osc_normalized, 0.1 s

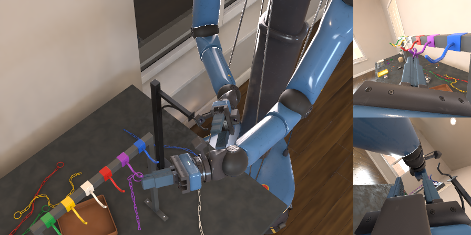R 502 37 315, 91 27 31, -17 -42 89, 44. L 745 -39 382, 73 -68 6, -61 -68 -40, 1. Camera 1140 275 1292, -52 -30 -80, -50 87 0

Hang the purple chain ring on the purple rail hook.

[0.000, 0.000, 0.000, 0.000, 0.000, 0.000, 0.06, 0.004, -0.012, -0.008, 0.000, 0.000, 0.000, 1.00]
